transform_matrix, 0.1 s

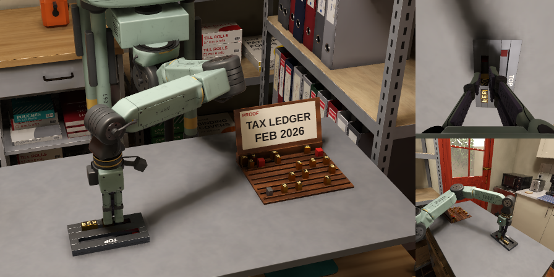R 689 -248 52, -7 0 -100, 100 -6 -7, 16. Base. Camera 1943 -467 998, -81 29 -51, 34 94 0
matrix: 0.056 0.996 -0.067 0.689 0.998 -0.056 0.005 -0.248 0.001 -0.067 -0.998 0.052; gripper: 0.016
base: 0.000 0.000 0.000

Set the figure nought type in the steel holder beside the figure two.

matrix: 0.056 0.996 -0.062 0.689 0.998 -0.056 0.001 -0.248 -0.002 -0.062 -0.998 0.047; gripper: 0.012
